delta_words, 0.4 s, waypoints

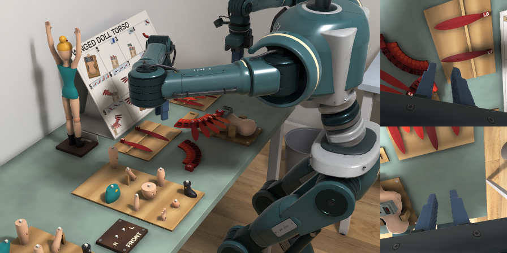R 160 771 1712, 0 100 0, 48 0 88, 22. L -79 801 1447, 1 100 -1, -52 1 85, 26. Base. Camera 909, 0 50 86, 100 -1 0

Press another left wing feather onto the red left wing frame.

R right 0 L left 80 down 10 away 2 ccw 20 tipleft 1 B500500500
